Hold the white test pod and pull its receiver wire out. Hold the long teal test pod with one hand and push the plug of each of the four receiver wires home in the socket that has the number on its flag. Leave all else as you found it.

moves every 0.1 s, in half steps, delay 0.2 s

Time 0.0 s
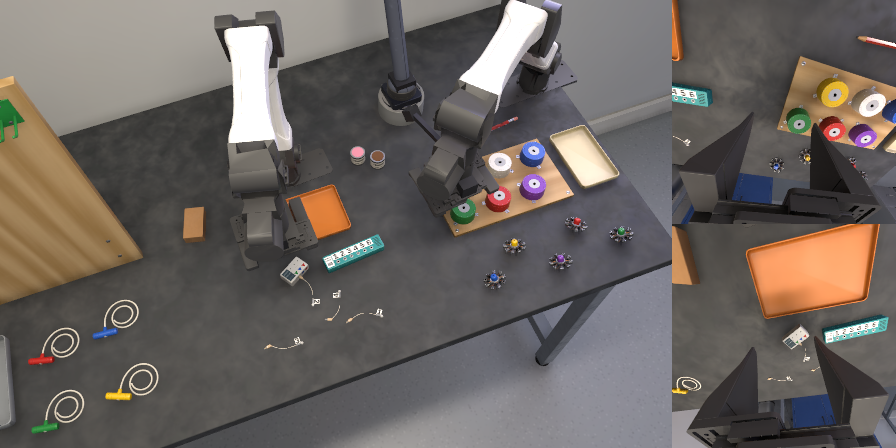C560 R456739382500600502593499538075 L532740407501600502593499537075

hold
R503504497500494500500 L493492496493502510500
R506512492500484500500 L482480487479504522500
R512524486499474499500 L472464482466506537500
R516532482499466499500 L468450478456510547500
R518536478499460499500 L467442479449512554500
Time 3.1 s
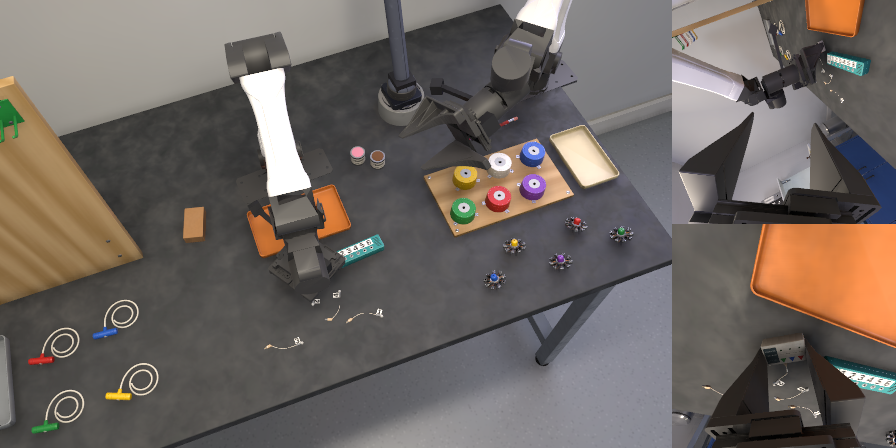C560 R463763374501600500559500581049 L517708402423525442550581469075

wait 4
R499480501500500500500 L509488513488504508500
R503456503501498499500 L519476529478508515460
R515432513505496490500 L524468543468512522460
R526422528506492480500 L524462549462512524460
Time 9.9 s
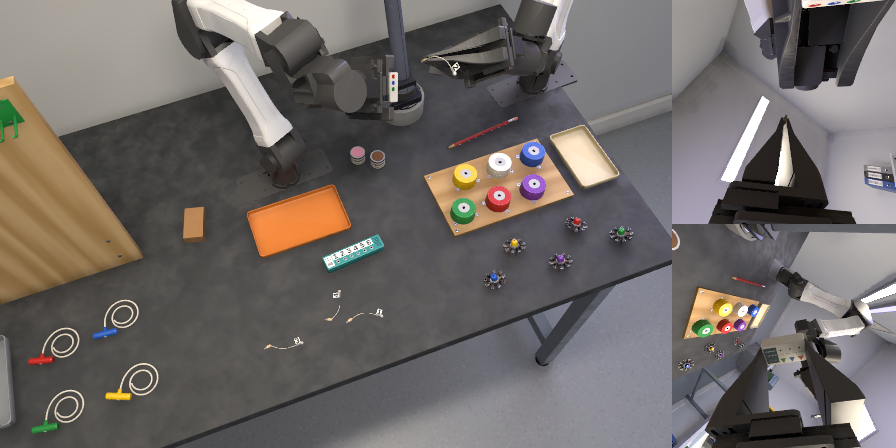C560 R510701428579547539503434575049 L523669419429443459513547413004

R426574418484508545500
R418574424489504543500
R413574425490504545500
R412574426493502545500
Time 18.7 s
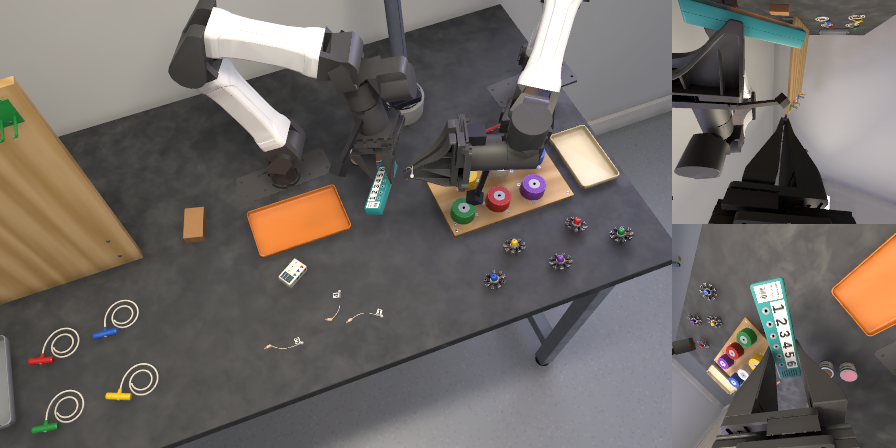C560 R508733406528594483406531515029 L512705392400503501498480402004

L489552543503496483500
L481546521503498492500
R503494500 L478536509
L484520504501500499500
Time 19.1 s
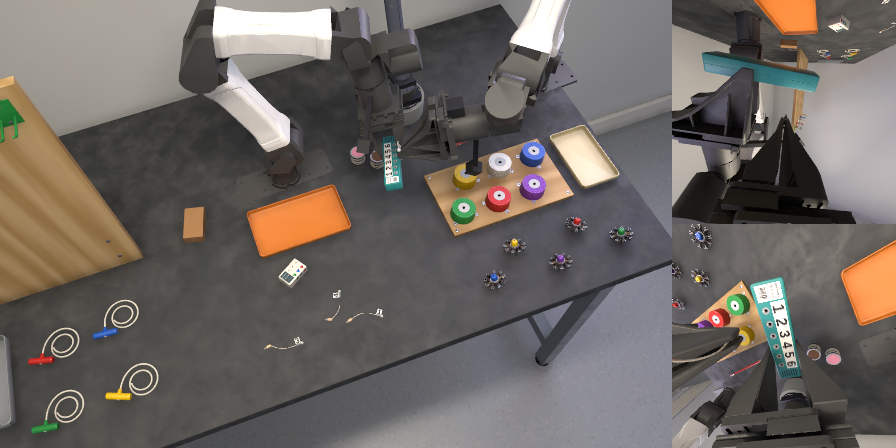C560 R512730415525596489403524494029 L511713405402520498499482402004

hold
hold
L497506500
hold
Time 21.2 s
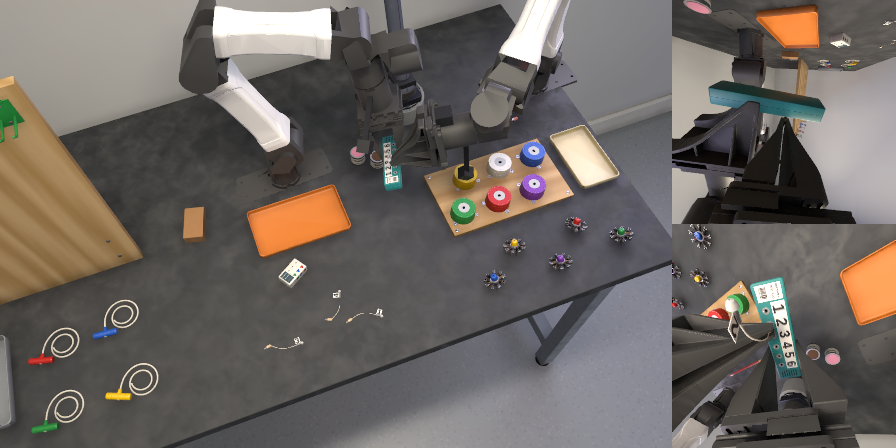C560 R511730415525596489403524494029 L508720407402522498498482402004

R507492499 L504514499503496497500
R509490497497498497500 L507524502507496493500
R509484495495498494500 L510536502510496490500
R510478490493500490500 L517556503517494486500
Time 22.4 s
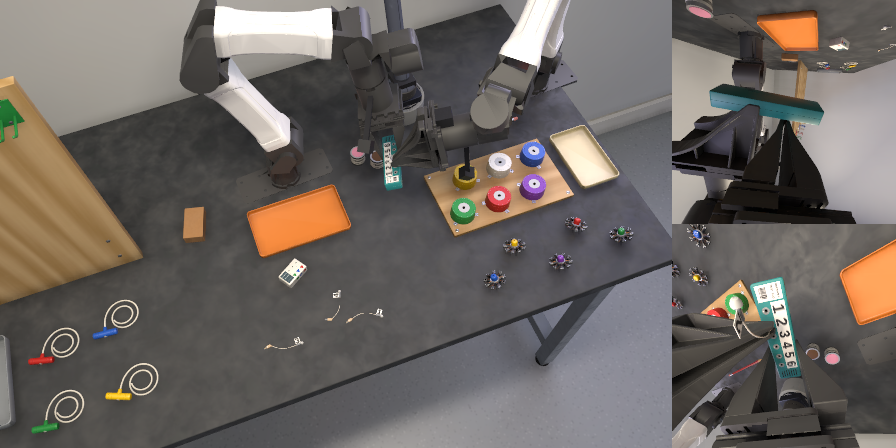C560 R512730415525596488403524494029 L509722407403524497499484401004

R519442468
hold
L557664523561476462500
L553662522565474467500
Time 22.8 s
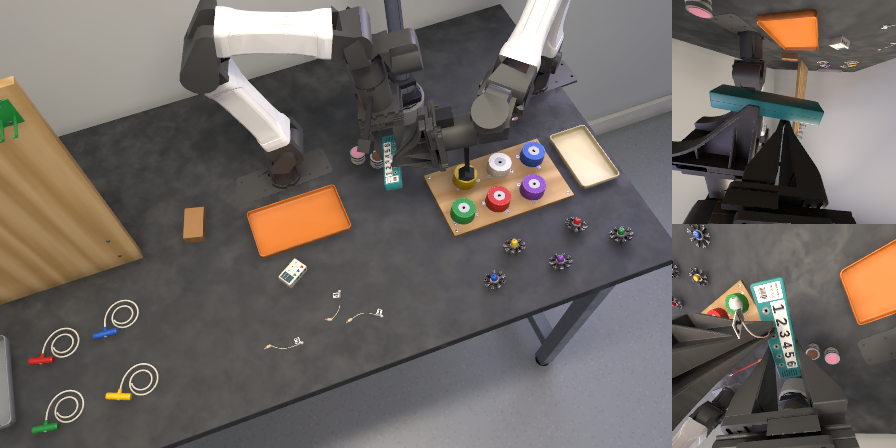C560 R512730415525596488403524494029 L509722407403523497499484401004

L552660523560476471500
L550660524552480471500
L552660526544484462500
L553660524543484455500
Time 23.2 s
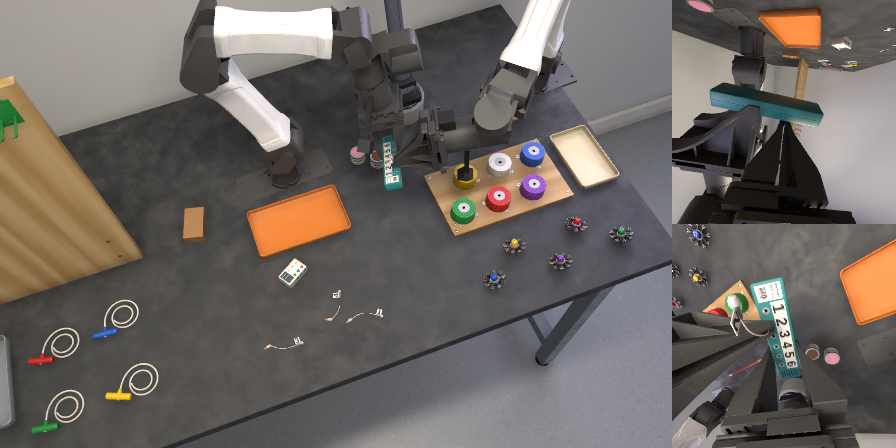C560 R512730415525596489403524494029 L509722407402519497500487401004

L553660524551480452500
L553660522559476455500
hold
L552658523559476458500
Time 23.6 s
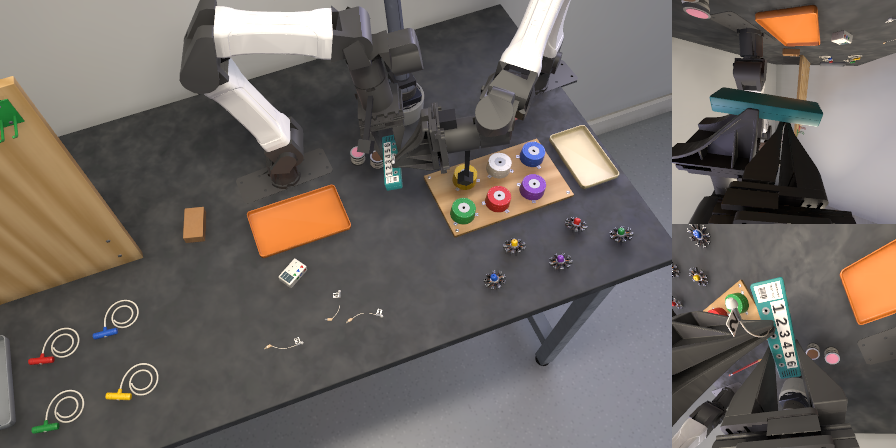C560 R512730415525596488403524494029 L509723407402519498498481402004

hold
hold
hold
hold
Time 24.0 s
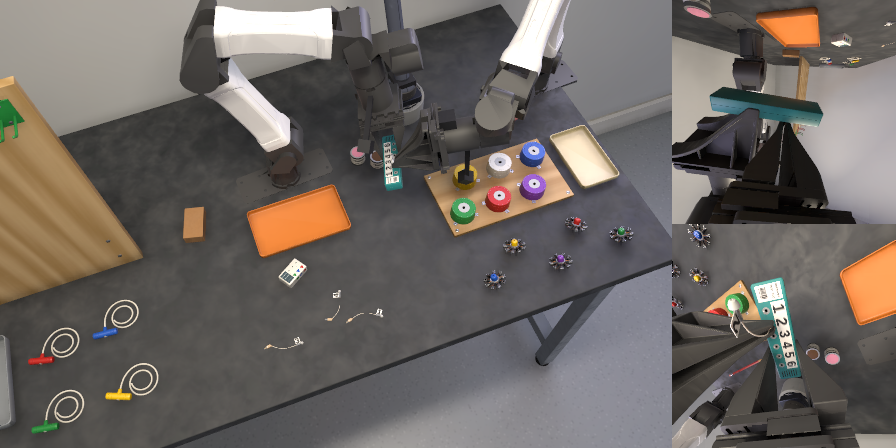C560 R512730415525596488403524494029 L509723407402520498499483401004

R516450474482504481500 L542634518548480466500
R515460478486502485500 L532608511539484472500
R513468482489502488500 L522582506530488480500
R512476489492500491500 L513556505522492485500
R509482492495500494500 L506534503513494491500
R506488495496500496500 L503514500507498496500
R506492497497500497500 L501504499503498497500
R504494499499500499500 L496500501501500499510
L499498499501498499508
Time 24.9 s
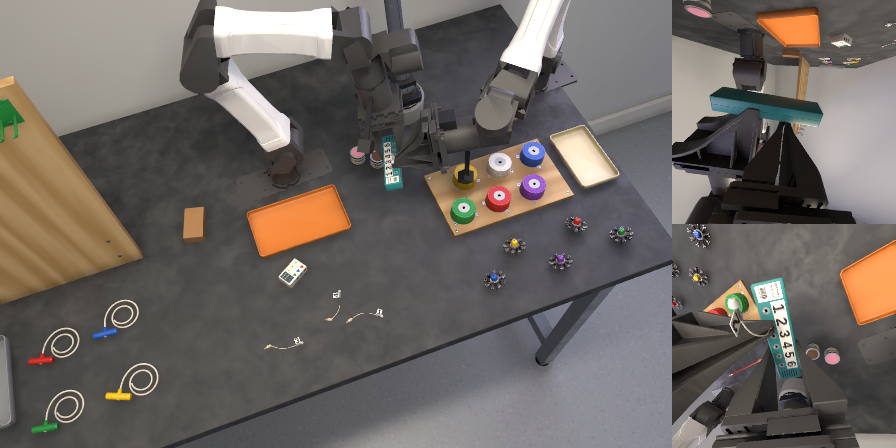C560 R512730415524596489403524494029 L509722407402518498499482402004

hold
hold
L501496501
L513488499
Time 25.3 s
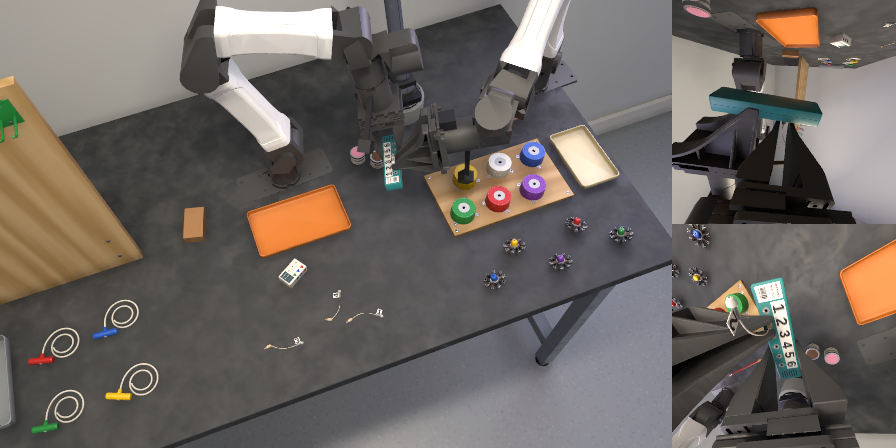C560 R511730415524596489403523494029 L509721407402518498499482402012

L526476495503496503500
L539460489508482509500
R504492499502502496500 L546450482515468513500
R502486496507512488500 L543440479525458523500
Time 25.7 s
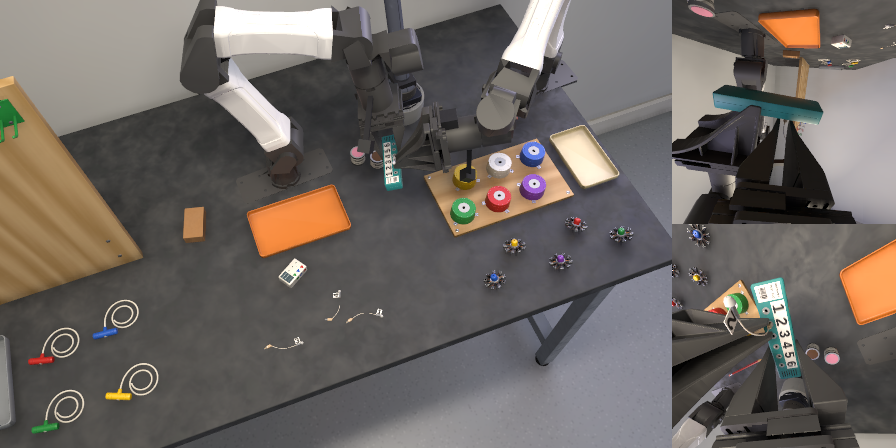C560 R511730415524596489403523494029 L511720406402518497499483401012

R499478493515526478500 L537430479530454535538
R495470489524540467500 L533416483535456546500
R492466488530548461500 L530402488535462555500
R490464493532550459500 L527390494533474562500
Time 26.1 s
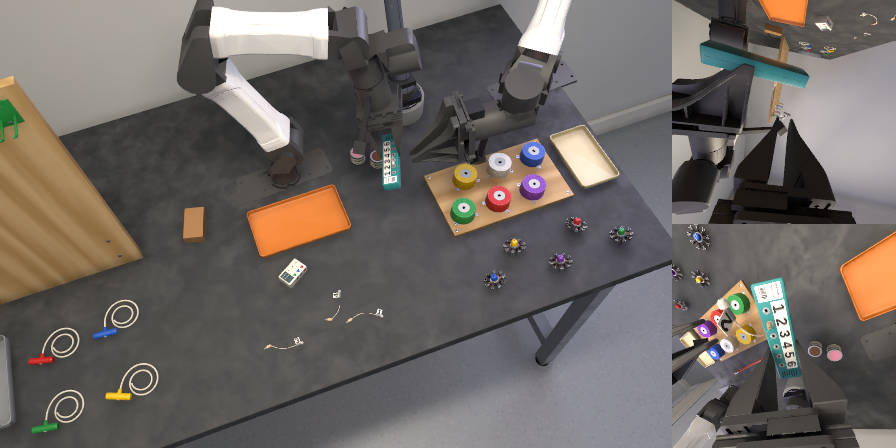C560 R511729415528596492404529502029 L518710402403507475525498403025

R489462494534550457500 L528382501530484567500
R490462495534548454500 L525376509529496569500
R493460493534548454500 L524374516526506569500
R499458493534546454500 L516384520523514563500
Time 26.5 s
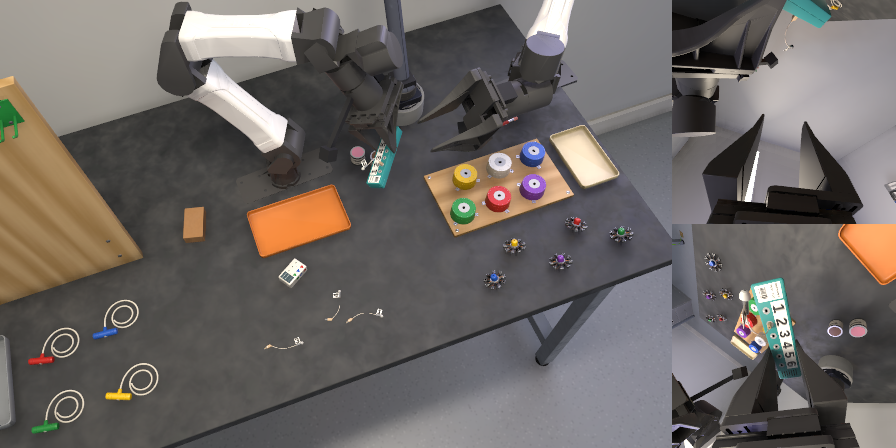C560 R509722414550587498420547538029 L523691400413480455537532413050

R504456493534546454500 L508402520517516553500
R507454493534544452500 L490442515510512534500
R509450492536542450500 L474480508505506517500
R510446490537540449500 L473500506503504506500
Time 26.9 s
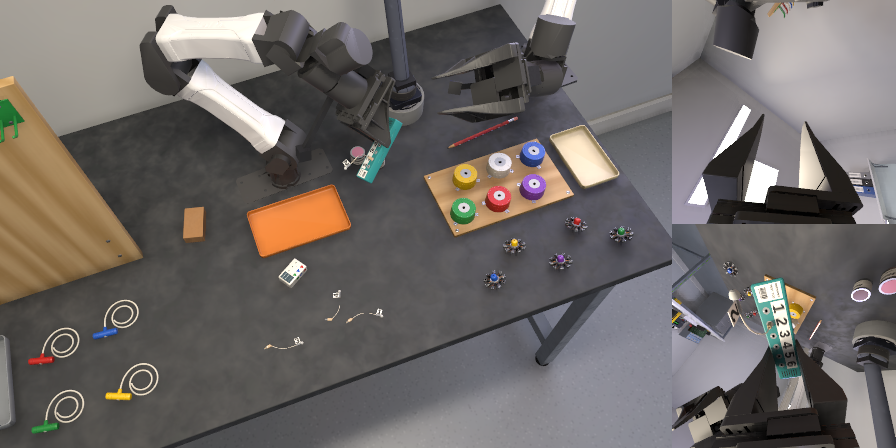C560 R508715413572570497451553570029 L526670404423454455513557419050

R512442489536538447500
R515442486534534446500 L497496500
R516442482536532445500
R516438482539528445500
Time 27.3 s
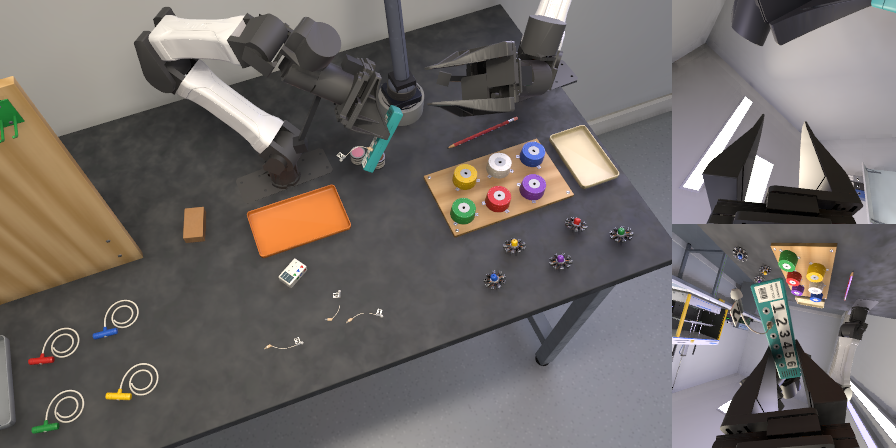C560 R509707411588546490488542590029 L523669405425450456507560420050

R518434484537526443500
R518430484539522442500
R519430485539518439500
R518430484539512439500
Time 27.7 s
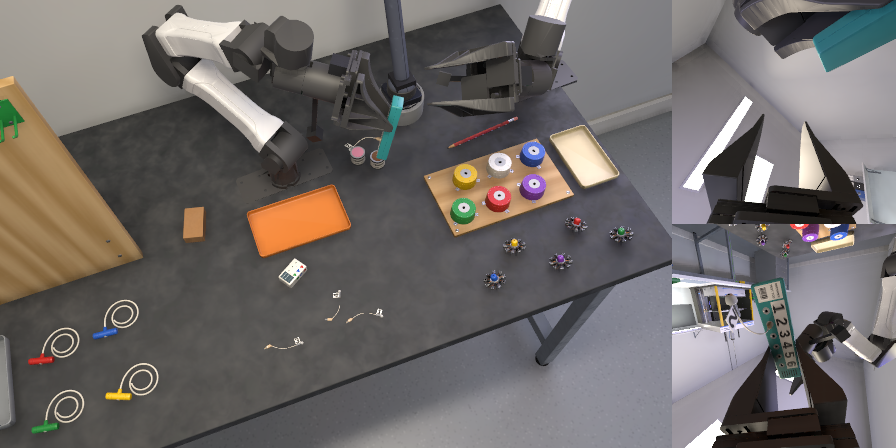C560 R512697408596518479518517597029 L523669405425451456507560420050

R515430486537508438500
R509432486539504439500
R507434490537498438500
R502436490537494438500
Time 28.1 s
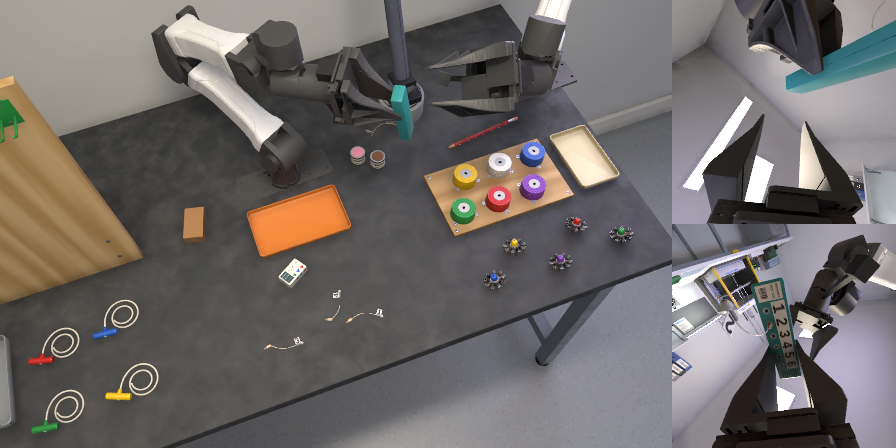C560 R515686405595489470528481594029 L523669405425451456507560420050

R496440493535490437500
R489446497532488443500
R484456501524488453500
R486470502514492468500
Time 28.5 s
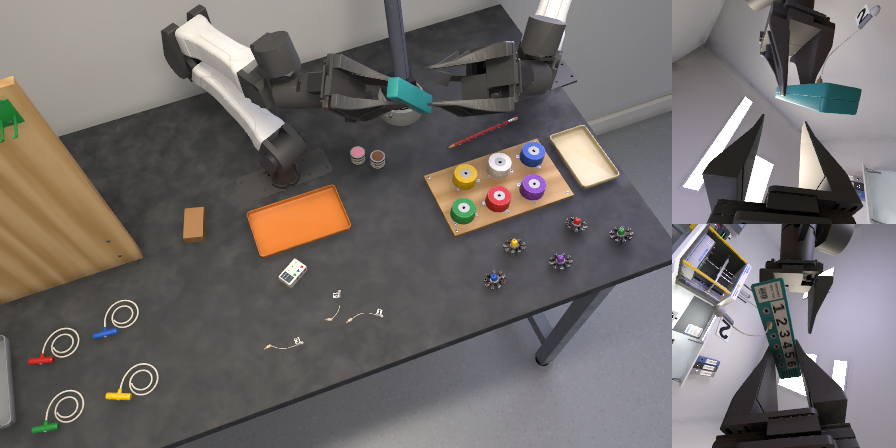C560 R516675403586462466512450586029 L523669405425451456507560420050

R491482503505496485500
hold
hold
hold
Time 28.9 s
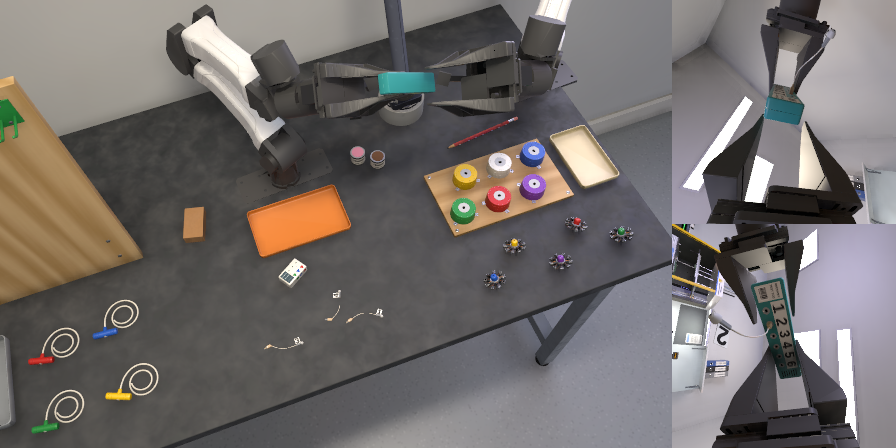C560 R515670403579449465495439579029 L523669405425450456507560420050

hold
hold
L484496507497498503500
L468496513496496501500
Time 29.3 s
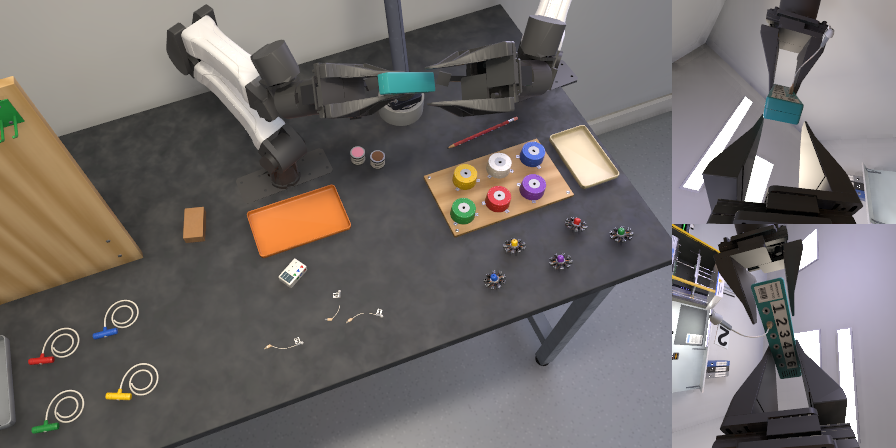C560 R515670403579449465495439579029 L523669405425450456507560420050

L460498513496496501500
L463502507497496500500
L476502501
hold
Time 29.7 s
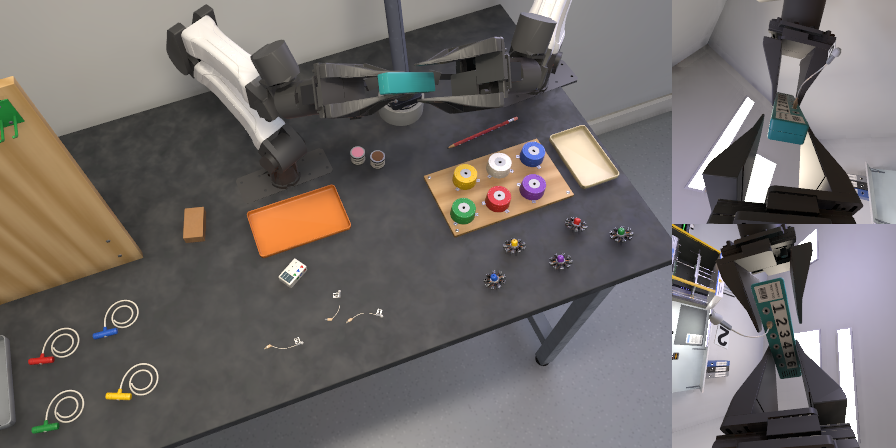C560 R515670403579449465495439579029 L518668407426449456508558419050

hold
L497498500500500500460
L497498500500500500460
L499498499500500500463
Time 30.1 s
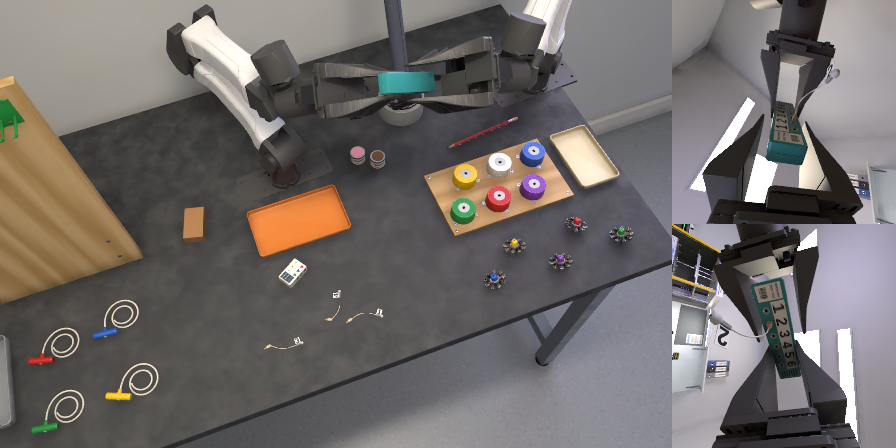C560 R515670403579449465495439579029 L515669407426449456508558419050

hold
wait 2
R497492500499500496523
hold
hold
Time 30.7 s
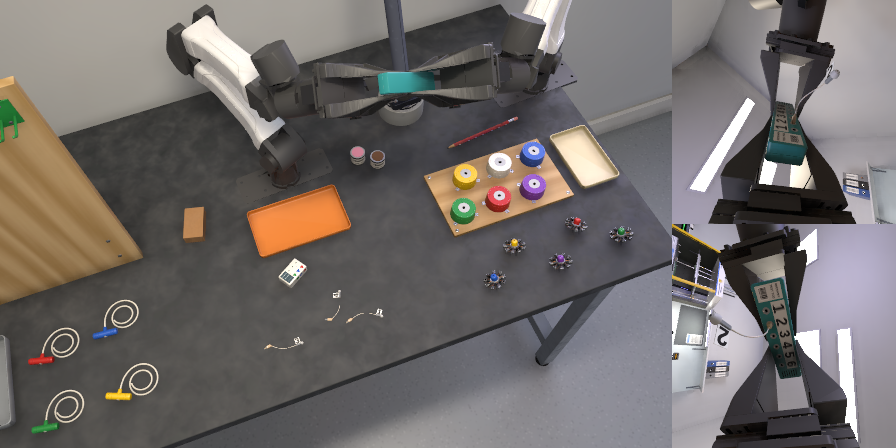C560 R515670403579449465495439579029 L515669407426449456508558419029

hold
R490506501
R474516505500502500500
R463526499498506504500
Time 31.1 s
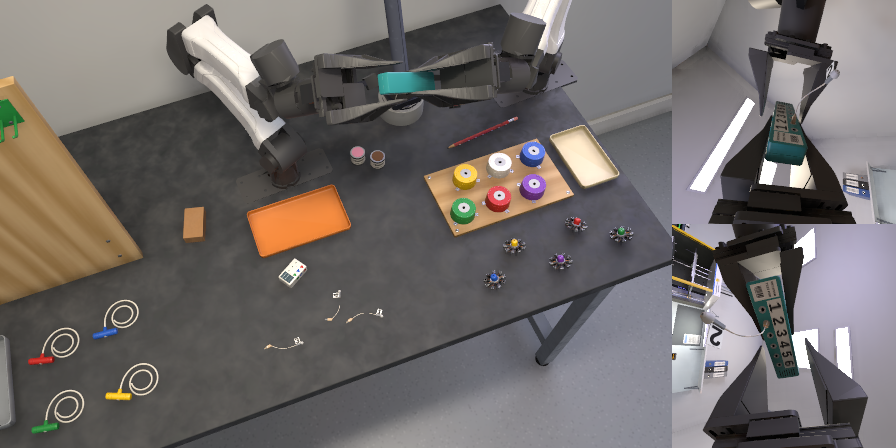C560 R514669403578448466494440580052 L515669407426449456508558419029

R462534483495514513500
R466538452491526522500 L498502504503506494500
R469536417486538532500 L498510510510520482500
R468536390483546540500 L490524507521530470500
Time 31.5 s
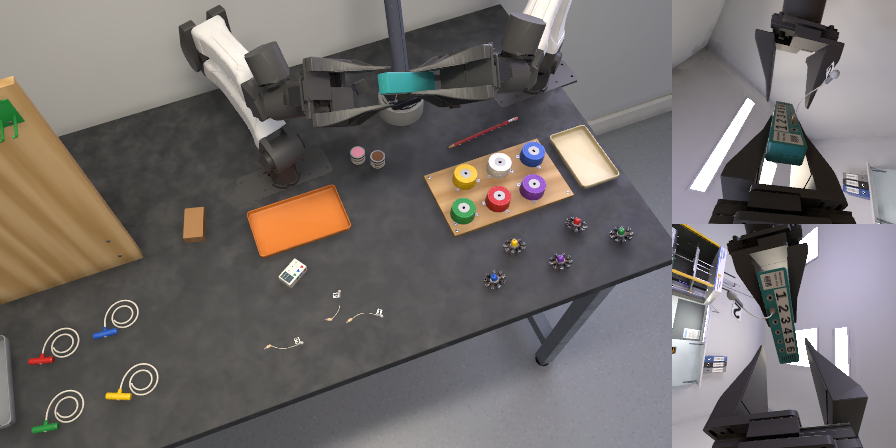C560 R509673403578449463500441581052 L515669407426449456508558419029

R466534379484548545500 L483536488528532460500
R460538367490552545500 L461556487533540453500
R452546361496552548500 L440584485537546449500
R449558364498548554500 L427610486540550449500
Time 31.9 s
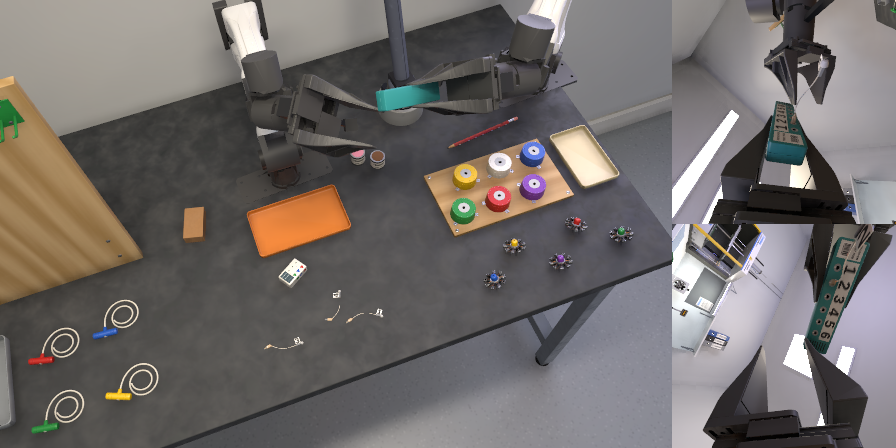C560 R504680386578463449533455583052 L515673403416467457511567426029

R453570380501538559500 L435612468538540453500
R457578395504528565500 L447608464535534459500
R455588405508522570500 L456606467532530461500
R457594417510514572500 L460610480531530466500
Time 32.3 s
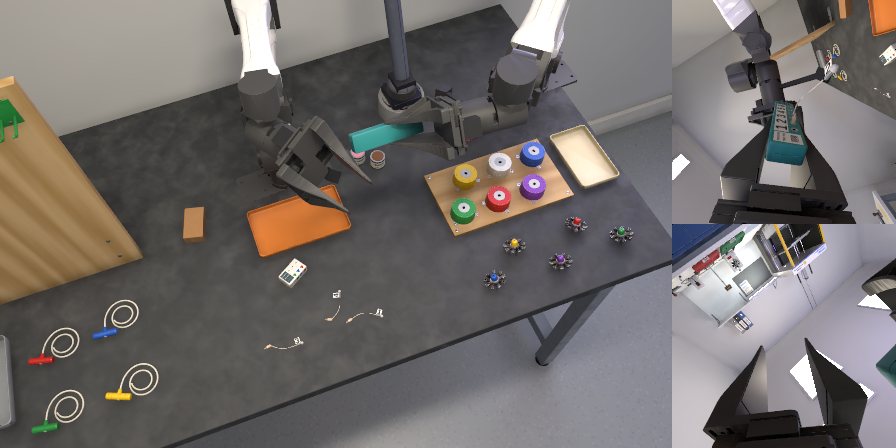C560 R496690363569487429567475570052 L504691398403505477517578440029

R464594432512504574500 L458616493531532466500
R469590447513496573500 L463614507531532471500
R474590461516488573500 L473602518528530477500
R477586475516480570500 L485574522522522485500
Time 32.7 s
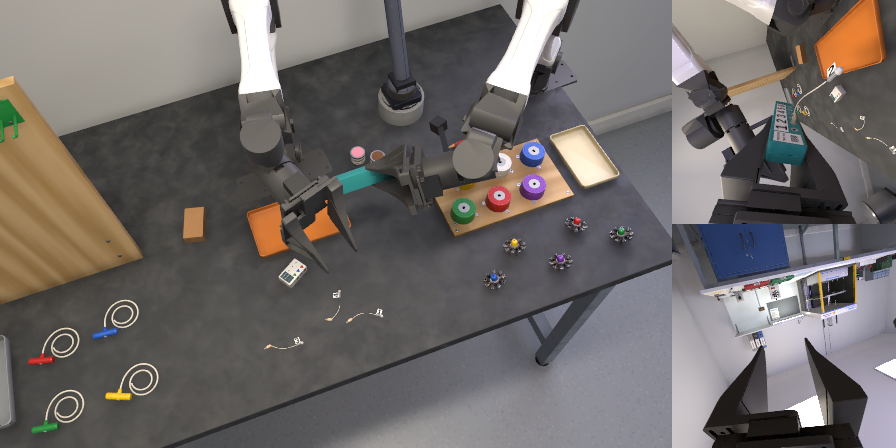C560 R488707347560521423578505562052 L497712393405531500527584454029

R476584484518474568500 L492536515512512492500
R480580491518470566500
R486576497519464564500
R490570504518460560469
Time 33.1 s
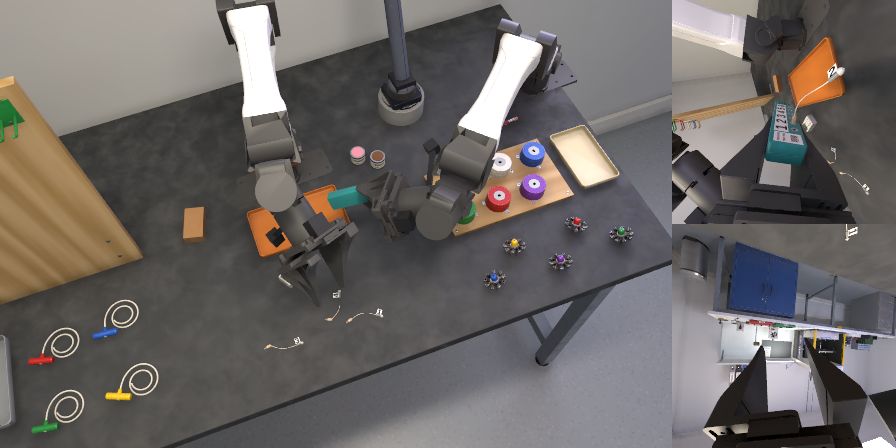C560 R483723341551554433562531572052 L494728396411542518533586462029

R493562510519456556500
R495556515521452554500
R497550517522450553500
R497546517522446550500
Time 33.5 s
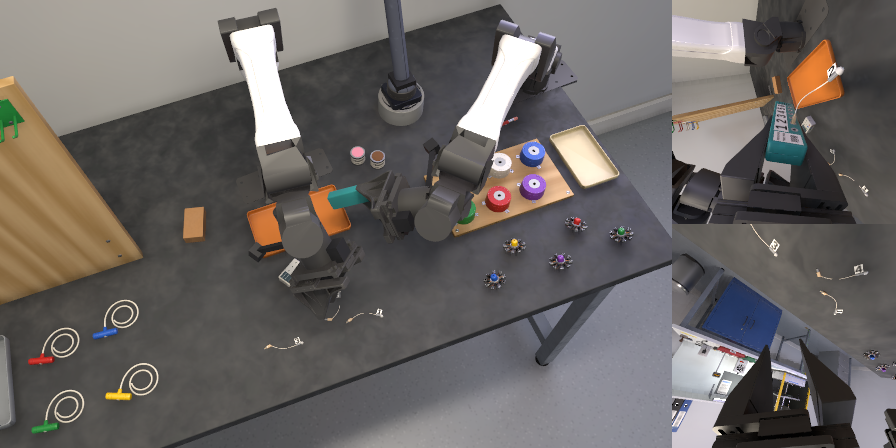C560 R481736342539579452528539588028 L494728396411542518533586462029

R497542517524446546500
R498538518526444542500
R499536517526444539500
R500536514524446535500
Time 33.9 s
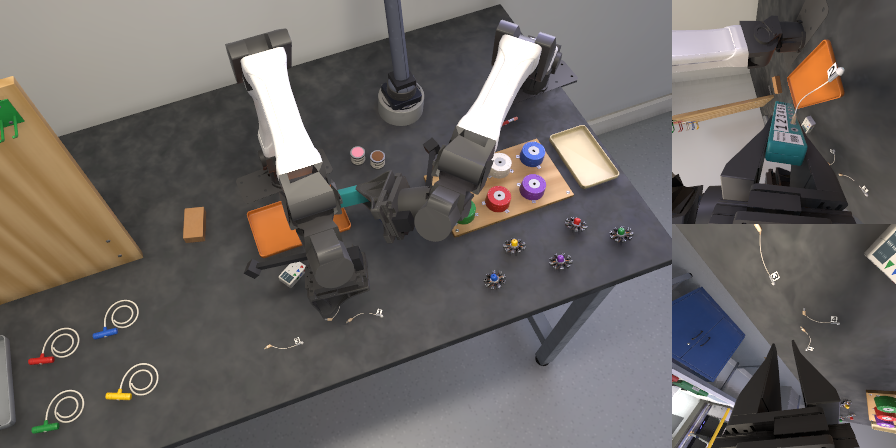C560 R480746345522595476485527595021 L494728396411542518533586462029

R500542511522454529500
R498544510515468519500
R498546507510484510500
R498538504504494504500
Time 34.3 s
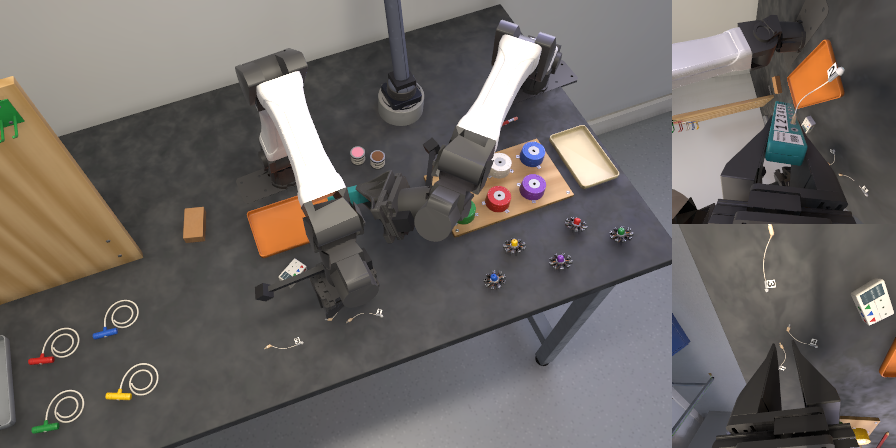C560 R480753348504600496450506586021 L494728396411542518533586462029

hold
hold
hold
R503512503
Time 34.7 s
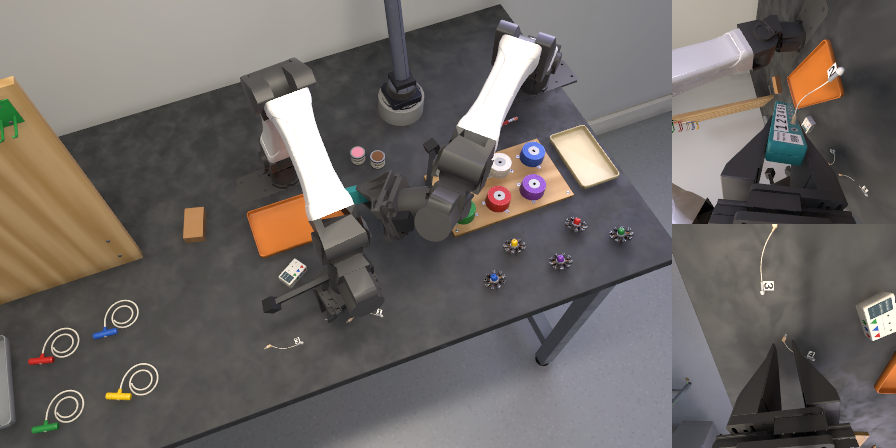C560 R480759349501600500444500583021 L494728396411542518533586462029

R506518503501496501500
R507524502
R507524502
R504522502503498500500
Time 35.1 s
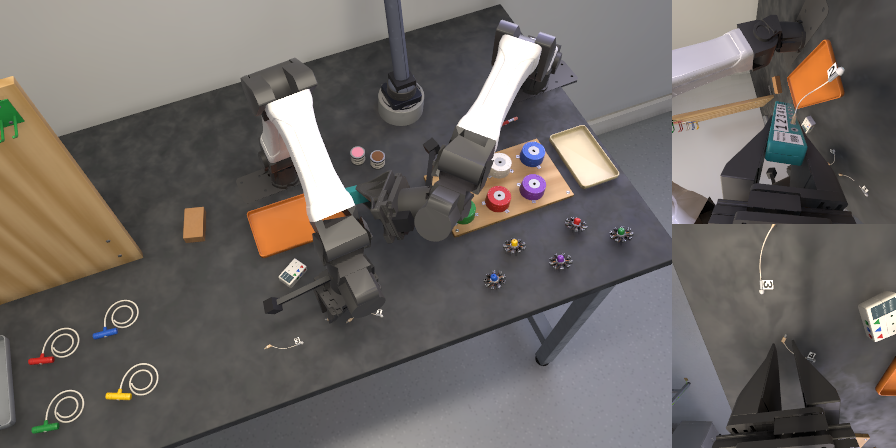C560 R481760349501600500444500583021 L494728396411542518533586462029

R503518503
R503516506503498500500
R501514507503500500500
R500512508
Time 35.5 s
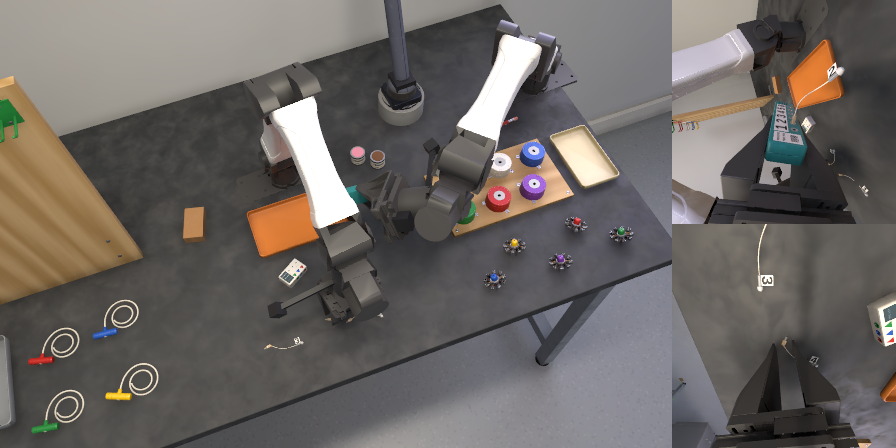C560 R482764349501600502443499582021 L494728396411542518533586462029

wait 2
R501500504503498500500
R503488500500500500500
R499486499
R495488494497502500500
